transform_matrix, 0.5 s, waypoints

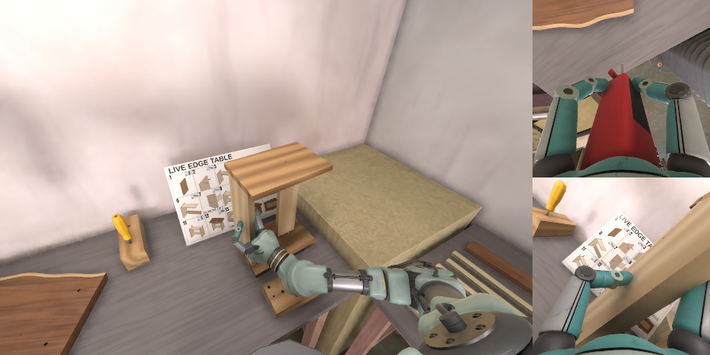R 540 -164 1056, 93 36 10, 33 -92 21, 83, tips 0 9 129, 48 52 145, -59 34 145. L 388 427 1160, 0 -1 -100, -1 -100 1, 39, tips 0 25 145, 21 -16 146, -30 -10 145. Base. Head -27 36. Camera 105 -40 1549, 72 -37 -59, -46 -89 0
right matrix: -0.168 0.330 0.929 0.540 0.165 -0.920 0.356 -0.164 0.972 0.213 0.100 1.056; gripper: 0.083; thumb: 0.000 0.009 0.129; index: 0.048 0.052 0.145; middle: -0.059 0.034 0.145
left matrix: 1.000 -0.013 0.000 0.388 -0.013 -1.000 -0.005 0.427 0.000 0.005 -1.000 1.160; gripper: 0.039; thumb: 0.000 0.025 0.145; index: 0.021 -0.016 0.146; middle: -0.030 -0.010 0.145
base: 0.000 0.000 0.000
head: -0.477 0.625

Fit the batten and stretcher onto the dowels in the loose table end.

right matrix: -0.166 0.330 0.929 0.540 0.184 -0.916 0.357 -0.165 0.969 0.230 0.091 1.049; gripper: 0.080; thumb: 0.000 0.024 0.110; index: 0.050 0.025 0.148; middle: -0.056 0.031 0.145
left matrix: 1.000 -0.013 0.001 0.388 -0.013 -1.000 -0.005 0.428 0.001 0.005 -1.000 1.161; gripper: 0.025; thumb: -0.001 -0.006 0.127; index: -0.019 0.007 0.114; middle: 0.015 0.013 0.112
